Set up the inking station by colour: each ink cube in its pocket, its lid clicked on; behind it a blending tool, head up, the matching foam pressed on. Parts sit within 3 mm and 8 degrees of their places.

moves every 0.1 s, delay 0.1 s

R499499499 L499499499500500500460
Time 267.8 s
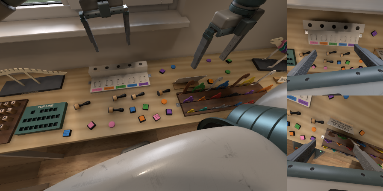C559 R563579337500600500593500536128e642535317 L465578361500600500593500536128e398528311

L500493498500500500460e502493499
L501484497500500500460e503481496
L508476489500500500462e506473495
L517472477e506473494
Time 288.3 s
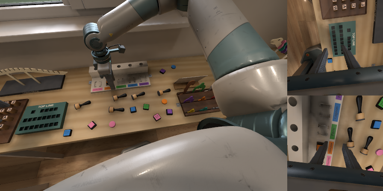C559 R459624342500600501519501402050e535527362 L372596288501600500481500598050e336539211

R552507441499497499500e518496502
R551514442499497499500e511503502
R545518448499497499500e505509503
R537519456499497500500e501513503
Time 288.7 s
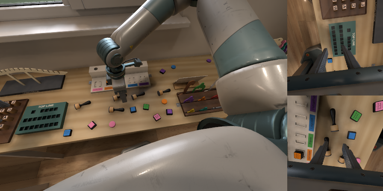C559 R476626323500600502523502403050e542524363 L372596288501600500481500598050e336539212

R527516469
R518512480
R510506489
hold
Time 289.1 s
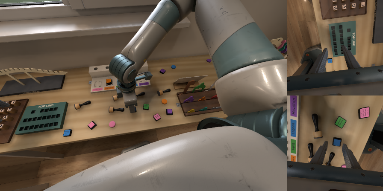C559 R484631313499600501525501403050e542528364 L372596288501600500481500598050e336539212

hold
hold
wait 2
R502506500
R503512500499500499500
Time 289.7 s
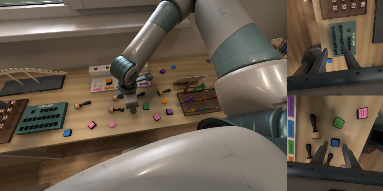C559 R485632312500600501525501403050e542529364 L372596288501600500481500598050e336539212

R503516499
R502515499
R501511499
R501507500
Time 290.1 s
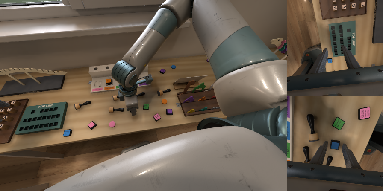C559 R485637312501600500525499403050e541533364 L372596288501600500481500598050e336539212

hold
hold
hold
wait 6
R501500499500501500478
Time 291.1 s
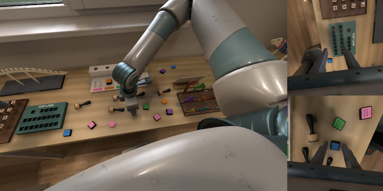C559 R485638312501600500525500403050e541535365 L372596288501600500481500598050e336539212

hold
hold
hold
R501495499501500500495
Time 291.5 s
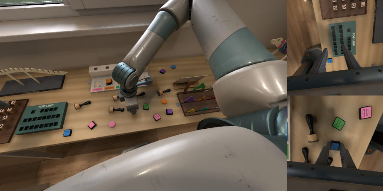C559 R485638312501600500524500403032e541535365 L372596288501600500481500598050e336539212

R501487500e500487498
R500475505501500501500e507476496
R500464513501501501500
R499464528500502501500
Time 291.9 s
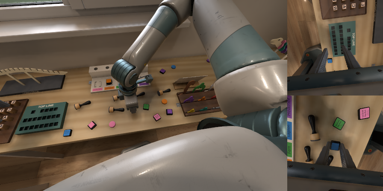C559 R485633313500600501524501403032e541531364 L372596288501600500481500598050e336539212

R498472546500503500500
R496484561500503500500e535491499
R496493568500503500500
R495501571500503500500
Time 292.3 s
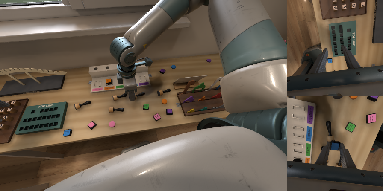C559 R484625328500600500521500402032e552524363 L372596288501600500481500598050e336539212

R496507570501503500500
R496512565501503500500e509514503
R497514557501503501500
R498514543
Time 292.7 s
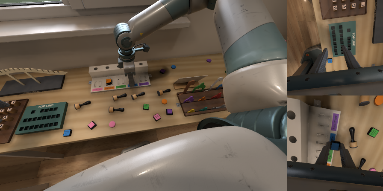C559 R482627351501600500517500402032e559527364 L372596288501600500481500598050e336539211

R499511530
R500507517
R500503508501501500500
hold
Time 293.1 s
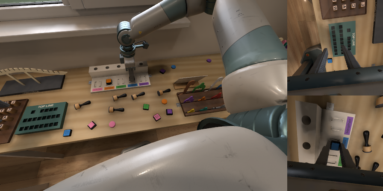C559 R481631361500600500516500401032e560531365 L372596288501600500481500598050e336539211

hold
hold
R501503500500499500500
R501506500
R500508500
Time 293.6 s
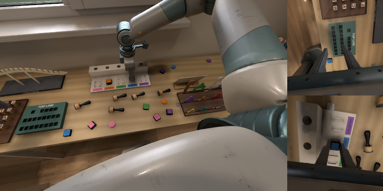C559 R481631362500600500515500401032e560531365 L372596288501600500481500598050e336539211

R500507500
R501505500
R501504499
R501503499
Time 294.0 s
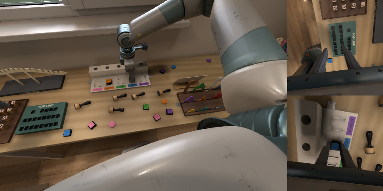C559 R481634362500600500516500401032e559533365 L372596288501600500481500598050e336539211

hold
hold
hold
R501500500501500500518
hold
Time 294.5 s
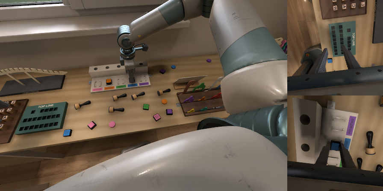C559 R481635362500600500516500401032e559534365 L372596288501600500481500598050e336539211

hold
hold
hold
hold
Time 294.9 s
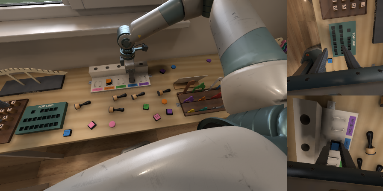C559 R481635362500600501516501401037e559533365 L372596288501600500481500598050e336539211

hold
hold
R503494499
R504486500
R513474502500499501500
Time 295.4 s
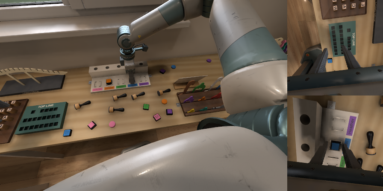C559 R481635362500600501516501401050e559533365 L372596288501600500481500598050e336539211

R525464506500498501500
R540456510500497500500e545477490
R552451513499497500500e555474485
R559449515499497500500
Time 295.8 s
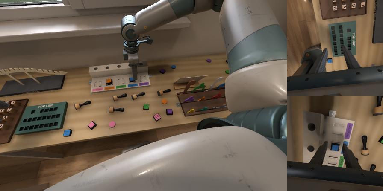C559 R488625364500600501518501402050e568528363 L372596288501600500481500598050e336539211

R564449516499497500500
R565451516500496499500
R567453517500496499500e561489472
R569457518500496499500e559493470
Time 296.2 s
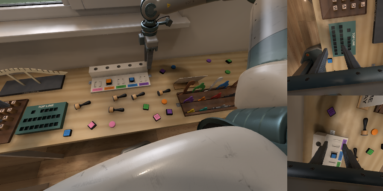C559 R507608369499600501522501402050e590521356 L372596288501600500481500598050e336539211

R571461518500497499500e558498468
R574467519500497499500e555505468
R576473520500497499500e551510468
R578479520500496499500e548514468
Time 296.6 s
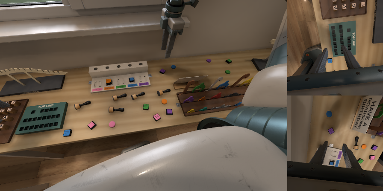C559 R530594376499600501526501403050e610520345 L372596288501600500481500598050e336539211

R579486521500496499500e544517469
R580491521500496499500e540519470
R581496522500497499500e535521472
R581500521500497499500e531521473
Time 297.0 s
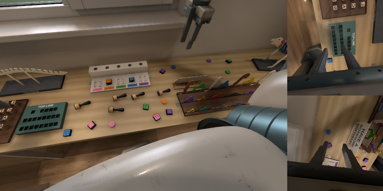C559 R556589383499600501531501405050e627525334 L372596288501600500481500598050e336539211

R581503521500497499500e527521475
R580507521500497499500e522520479
R580513521500497498500e518519482
R578520521501496498500e515519485
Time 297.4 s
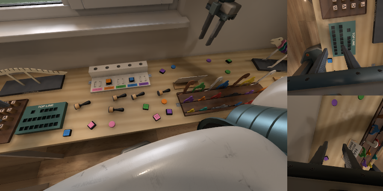C559 R583589391499600500534500406050e637533325 L372596288501600500481500598050e336539211

R577527521501496498500e512517487
R574533520501496499500e509516491
R571539519501497499500e506513494
R568544519501497499500
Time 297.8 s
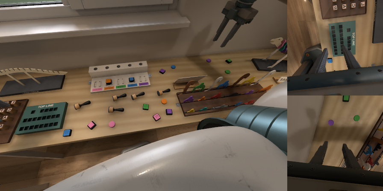C559 R608597398499600500538500408050e642539320 L371596288501600500481500598050e336539212

R566548518501497498500
R564550518501497498500
R563551517501496498500
R560548516
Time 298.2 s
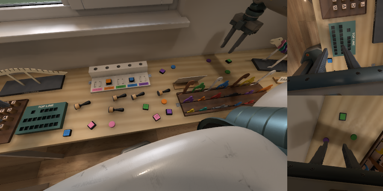C559 R630613404499600500542500409050e642543320 L371596288501600500481500598050e336539212

R553542514501497499500
R541532512
R529522509
R517513506501499498500
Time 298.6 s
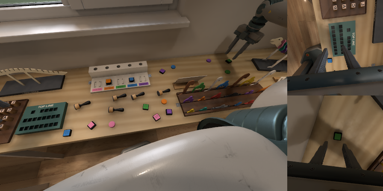C559 R648628409499600500545500411050e638546325 L371596288501600500481500598050e335539211

hold
hold
hold
hold
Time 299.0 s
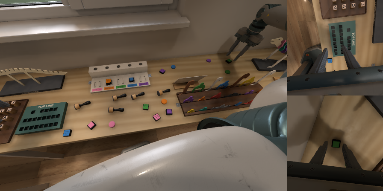C559 R652631411500600500546500411050e636547328 L371596288501600500481500598050e336539211

hold
hold
R498499499
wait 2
R499498498
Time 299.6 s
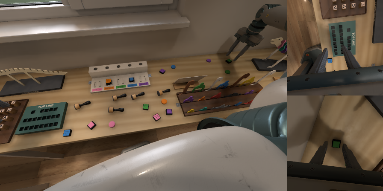C559 R652631411500600500546500411050e636547328 L371596288501600500481500598050e336539211

hold
hold
hold
R500506497
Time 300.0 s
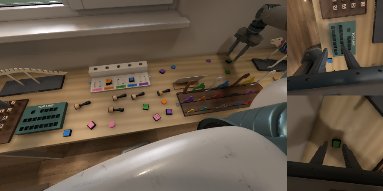C559 R652631410500600500546500411050e636547328 L371596288501600500481500598050e336539211

R501513496
R501517495
R500515497
R500510498
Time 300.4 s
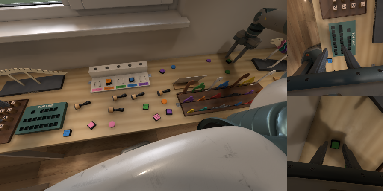C559 R652636410500600500546500411050e637549328 L371596288501600500481500598050e336539211

R499506499
hold
hold
hold
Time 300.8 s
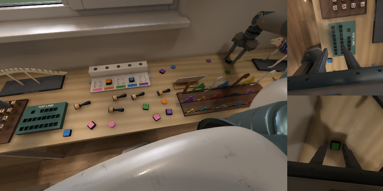C559 R652638410500600500546500411050e636550328 L371596288501600500481500598050e336539211

R500499498500500500478
hold
hold
R500498499
R499497499
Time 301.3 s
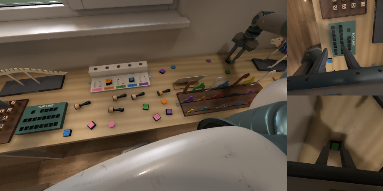C559 R652638409500600500546500411032e636550328 L371596288501600500481500598050e336539211

R498489499500500500495
R493480498
R481468494500501500500
R467460490500502500500
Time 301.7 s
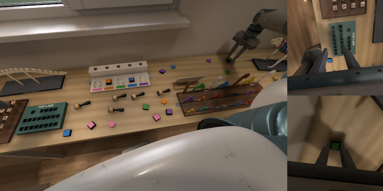C559 R651635409500600500546500411032e637549327 L371596288501600500481500598050e336539211

R452454486500503500500
R442452484500503501500
R436451482500503501500
R434452481499503501500
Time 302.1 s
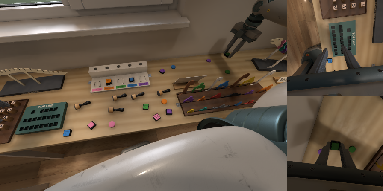C559 R636620405501600501543501410032e642546321 L371596288501600500481500598050e336539212

R433453481499504501500
R432455481499504501500
R430458481499504501500
R427462480499503500500e489482513
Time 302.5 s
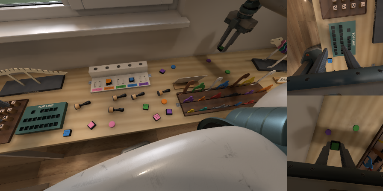C559 R614605399500600501539501408032e643544318 L371596288501600500481500598050e336539212

R424468479499503501500e485480518
R422474478499503501500e482480521
R421480478499503501500e479479523
R420485478499503501500
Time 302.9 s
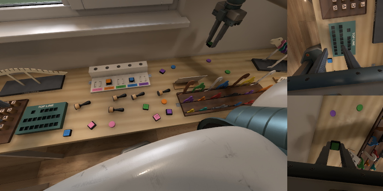C559 R589595393501600501535501406032e640538323 L371596288501600500481500598050e336539212

R419491478499503501500
R418495478499504501500
R418499478499504501500e461479534
R418501478499504501500e457478534
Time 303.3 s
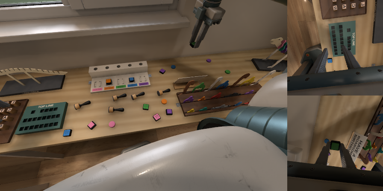C559 R562591386501600501531501405032e631531332 L372596288501600500481500598050e336539212

R418503478500503501500e453478534
R419506478500503501500e448482535
R419511478500503501500e443485535
R420517479499503501500e439490535
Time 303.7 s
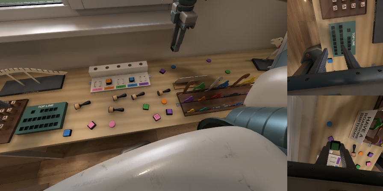C559 R536592379501600501528501404032e616524343 L372596288501600500481500598050e336539212

R422523479499503501500e436494533
R424529479499504501500e434499531
R427534480500504502500e433504528
R429539481500504502500
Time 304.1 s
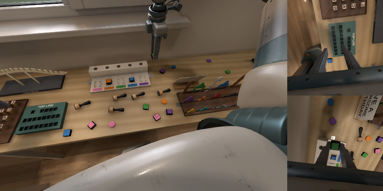C559 R510600372501600500524500403032e595520354 L372596288501600500481500598050e336539211

R431543482500503501500
R432545482500503501500
R433546482500503501500
R435545482500503501500e430525512
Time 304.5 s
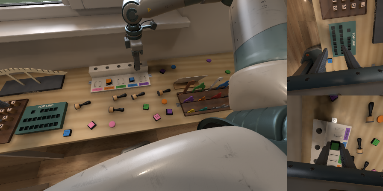C559 R487614365501600500520500402032e572524362 L372596288501600500481500598050e336539211

R442541484501503501500e435522507
R451535487501503501500
R464525491
R477517493
